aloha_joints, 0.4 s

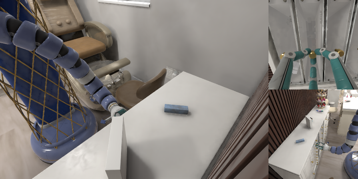R joints -29 21 -14 -12 -120 -30 10, 746 198 650, 99 -12 -5, 3 54 -84, 14, tips 0 -16 146, 11 7 146, -14 9 147. Torso joints 518. Camera 1078 -65 1217, -58 53 -62, 69 72 -4
[-0.508, 0.367, -0.243, -0.206, -2.092, -0.517, 0.180, 0.10, 0.000, -0.016, 0.146, 0.011, 0.007, 0.146, -0.014, 0.009, 0.147, 0.518]

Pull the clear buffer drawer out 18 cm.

[-0.484, 0.374, -0.289, -0.230, -2.034, -0.542, 0.223, 0.13, 0.000, 0.008, 0.131, -0.017, -0.010, 0.123, 0.017, -0.011, 0.122, 0.518]
